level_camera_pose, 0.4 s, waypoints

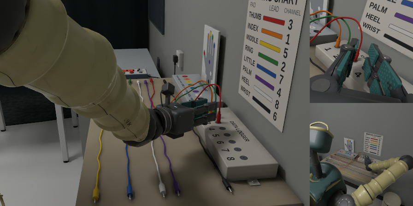R 136 323 728, 77 11 63, 64 -6 -77, 22. Base. Camera 1219, 0 38 92, 100 0 0
R534581432577511563564494423022 B500500500

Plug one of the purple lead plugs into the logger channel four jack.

R527580419559546567580481443022
